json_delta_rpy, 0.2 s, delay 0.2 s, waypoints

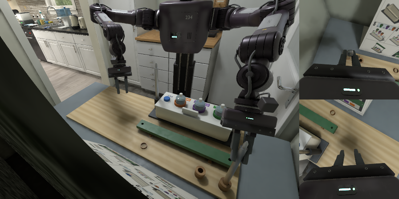R 521 -218 147, 41 19 -89, 42 -91 0, 31. L 775 273 187, 59 -1 -81, -2 -100 0, 15. Base. Camera 1050 148 549, -74 -31 -60, -34 94 -6

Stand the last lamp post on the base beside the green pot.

{"left": {"position": {"x": -0.7, "y": 0.6, "z": 37.0}, "rotation": {"roll": -0.3, "pitch": 0.5, "yaw": -0.5}, "grip": 0.00}, "base": {"forward": 0.0, "left": -0.1, "turn_left": 0.0}}
